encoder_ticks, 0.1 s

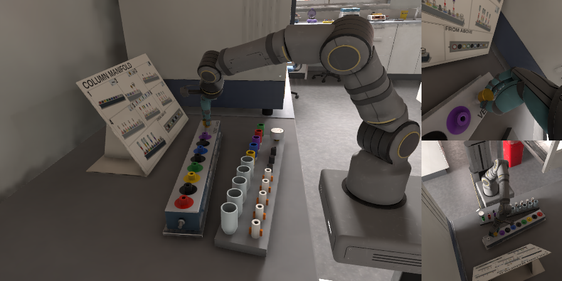R joints -34 30 -52 89 -10 54 68, 529 -132 92, 0 1 -100, 29 -96 -1, 19, tips 11 21 104, 20 54 105, 5 53 105. Torso joints 458. Base. Camera 333 674 431, 20 -87 -44, -98 -21 -4
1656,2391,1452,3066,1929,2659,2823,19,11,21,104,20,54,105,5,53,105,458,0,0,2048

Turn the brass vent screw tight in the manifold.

1691,2511,1436,2920,1990,2854,2994,4,17,47,95,18,42,101,5,41,100,458,0,0,2048
